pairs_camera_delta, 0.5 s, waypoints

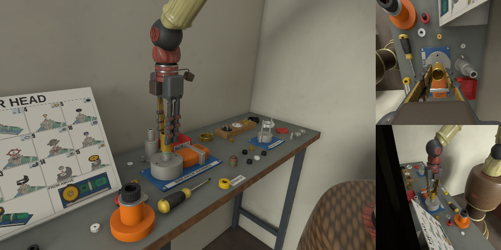R -64 28 694, -3 93 36, -67 -28 68, 34. Camera 411, 3 -93 -36

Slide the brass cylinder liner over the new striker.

position x=-1 y=+31 z=+12 rotation rx=+0.0 ry=-0.1 rz=+0.1 grip=-13
